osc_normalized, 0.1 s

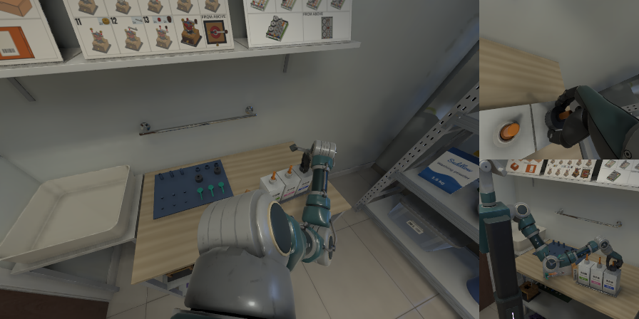R -212 -659 183, -1 2 -100, -20 -98 -2, 48, tips 15 15 124, 24 78 126, 6 78 126, -10 41 64, -22 39 59. Base. Head -84 45. Camera 56 -86 780, 7 -70 -71, -99 -10 0

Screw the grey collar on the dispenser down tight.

[0.003, 0.003, -0.004, 0.000, -0.005, 0.333, -0.02, 0.000, 0.000, 0.000, 0.000, 0.000, 0.000, 0.000, 0.000, 0.000, 0.000, -0.002, 0.010, 0.000, 0.000, 0.000, 0.000, 0.000, 0.000, 0.000, 0.000]
